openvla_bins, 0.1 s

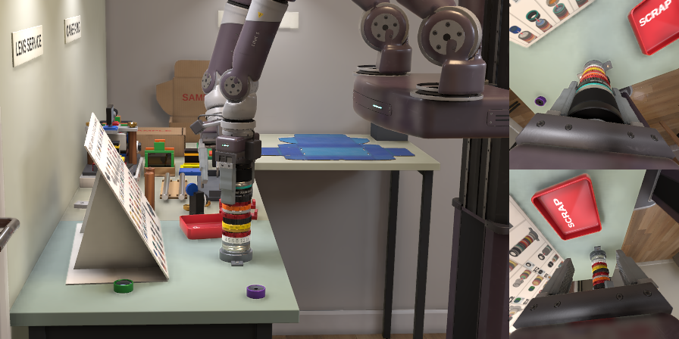R -66 15 1876, 7 96 -28, 98 -2 18, 78. L -35 50 1714, -2 98 21, 49 -17 85, 60. Base. Camera 542, 2 -98 -21

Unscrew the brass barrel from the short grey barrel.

128 128 128 128 128 128 211 128 128 128 128 128 128 135 128 128 128
